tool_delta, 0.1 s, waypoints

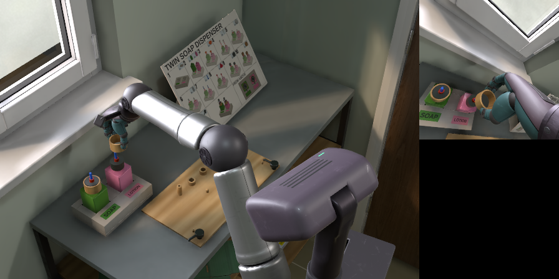R -268 1135 1262, 0 100 -1, -63 1 77, 40, tips 15 18 124, 24 73 126, 6 73 125, -10 43 56, -22 42 51. Base. Camera 1354, -1 67 74, 100 1 0

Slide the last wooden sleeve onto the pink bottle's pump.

R509508526500500500485t503527493i498485496m500488496r500499500l501498502 B501500500
